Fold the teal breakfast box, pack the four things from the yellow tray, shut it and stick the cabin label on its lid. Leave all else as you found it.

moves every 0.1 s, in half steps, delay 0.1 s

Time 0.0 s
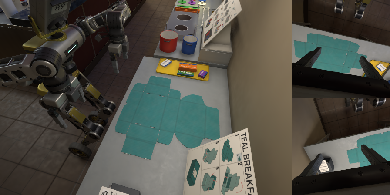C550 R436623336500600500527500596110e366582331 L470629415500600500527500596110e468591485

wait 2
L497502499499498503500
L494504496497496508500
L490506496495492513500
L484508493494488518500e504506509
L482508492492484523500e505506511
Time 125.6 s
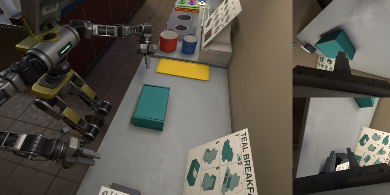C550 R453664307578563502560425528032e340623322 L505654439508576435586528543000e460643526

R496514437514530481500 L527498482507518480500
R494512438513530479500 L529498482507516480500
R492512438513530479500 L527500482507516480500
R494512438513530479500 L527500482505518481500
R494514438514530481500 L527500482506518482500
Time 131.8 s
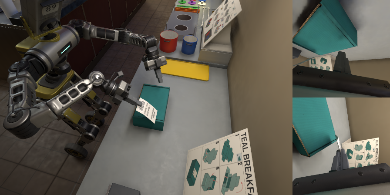C550 R496646368583553483552415489000e399622327 L521658413531579447586500550000e466638499

R537510591e574562558 L505504476500488500500
R526522563500500496500e551580550 L505504476499488498500
R513536531e521566530 L508504477499490498500
R502536510e501550513 L505504476500490500500
R495536504e495548509 L505504474500490500500
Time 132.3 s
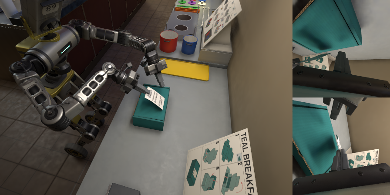C550 R504651388585550483549413490000e415638340 L523659406537579450581500559000e466636491

R490534502e490548506 L499510461
R486532503e487546505 L496512448500498500500
R486532502e485544506 L490512439
R486532502e486542508 L490512439
R488530503e485544511 L492510443
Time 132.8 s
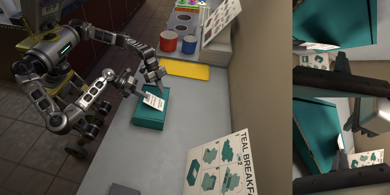C550 R502660388585550483549413490000e412648341 L522661395538579452578500562000e465635481

R490530502e486544512 L493514447
R492528501e487534510 L494522459
R494524502e489526509 L496530476
R496514502e493516505 L498530490
L498524496
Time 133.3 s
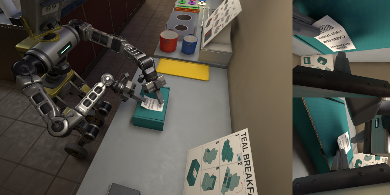C550 R499667389585550483549413490000e408659344 L521667383538579452578500562000e460635469

L500514500
hold
hold
R492494501499500503514
R484488504
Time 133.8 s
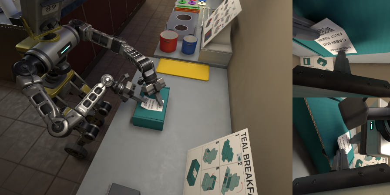C550 R499668389585550483548413490001e408659344 L521669383539578451578500562000e460636469

R468488507
R454490510e483514496
R448496510e477528501
R449504512500500500500
R463526511
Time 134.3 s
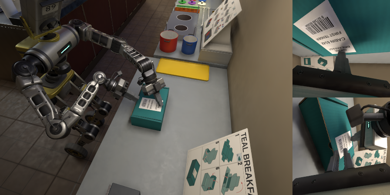C550 R488665391585550483549413490014e405661343 L520668383538578451578500562000e460636469

R483552511e472544516
R500566511
R508566510e477542522 L501510502
R515548505e484532519 L487510505501508502500
R517530499e490522517 L473510507501518502500
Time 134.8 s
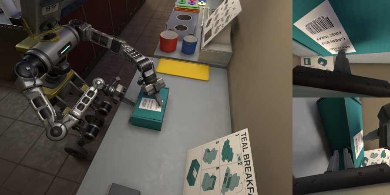C550 R486679394585549483548413490014e398673348 L519668383538578450580500560000e461636470

R516520498 L463512509503522501500
L460510508503522501500
L459510506502522504500
L460510508502522504500
L460510508501524502500
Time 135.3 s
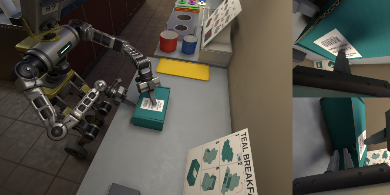C550 R488681394585549483548413490014e397674349 L510669385528578444590499544000e462641478

L458510508501524502500
L455510507502524504500
L457510507503522503500
L460510508503522503500
R501500497 L460506508502522504500
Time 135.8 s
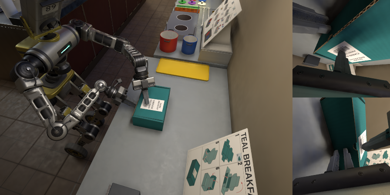C550 R488681394585550483549413490014e397674349 L501669386518578440596499527000e463644483

R489494500 L470490506502516504500
R476486504 L486474502
R480488504 L498472501
L500488500501500502500
R500500500
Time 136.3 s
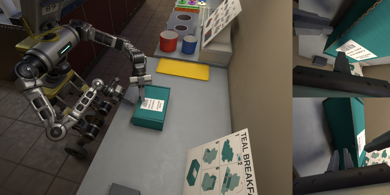C550 R484679394585550483549413490014e396674349 L497665387511579439598500518000e464643484

L500500500
hold
hold
R492474497500500500536 L502474514500500500540
R482450488 L505450533500500500540
R480442463e495472466 L509454559500500500540e513482549
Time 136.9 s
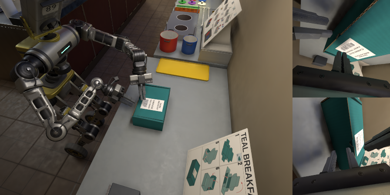C550 R483676394585550483549413490044e397674348 L497661389511579439598500518018e464642485

R485446437e479462448 L510476578500500500516e511494569
R487448421e466458443 L514484587
R486450419e459456443 L513484590
R488450418e457454446 L513486590
R489454425e458454455 L513486590
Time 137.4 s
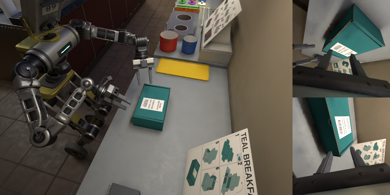C550 R479662376585550483549413490050e390664336 L500655411512579439598500519050e466640502

R492470454 L513484590
L513486583
L508492551
L502498516
L500500500
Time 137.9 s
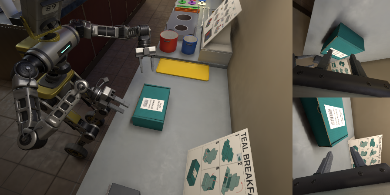C550 R478656368585550483549413490050e385658330 L503651429511579439598500519050e463640518

hold
hold
hold
hold
hold
